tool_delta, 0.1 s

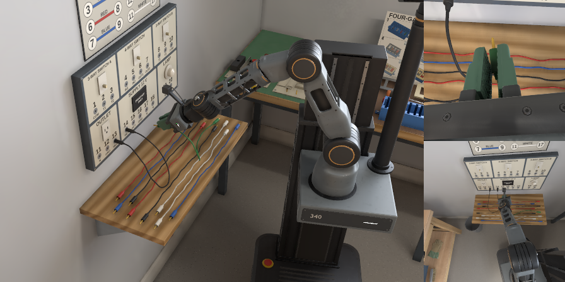R -132 1033 1414, -74 60 30, 27 -15 95, 11. Base. Camera 1213, 2 62 79, 100 -3 0

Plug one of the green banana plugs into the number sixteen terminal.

R513518524489504508489 B500500500
